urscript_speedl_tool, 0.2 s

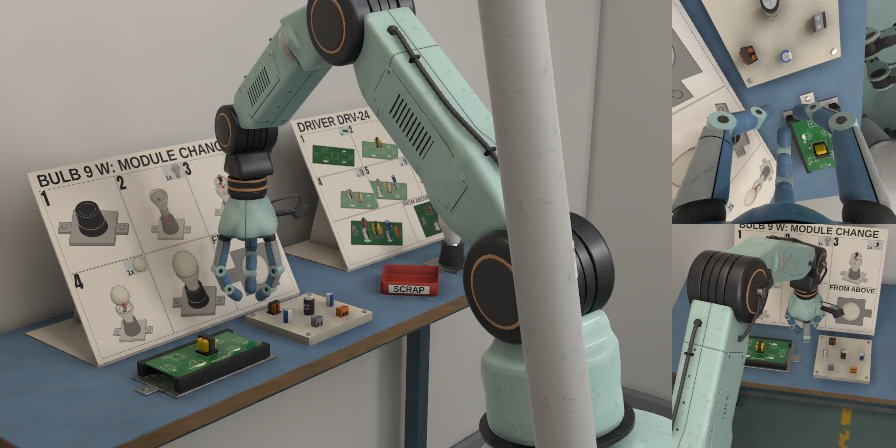R -131 528 1489, 0 100 -1, 0 -1 -100, 24, tips 0 -21 146, 17 10 146, -17 10 146. Camera 607, 0 27 96, 100 0 0

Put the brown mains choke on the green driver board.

speedl(in_tool([0.089, -0.206, 0.012, 0.02, -0.01, 0.55]), a=5)
rq_move(219)
set_thumb([0.000, -0.002, 0.004])
set_index([-0.009, -0.002, -0.001])
set_middle([0.008, -0.007, -0.001])
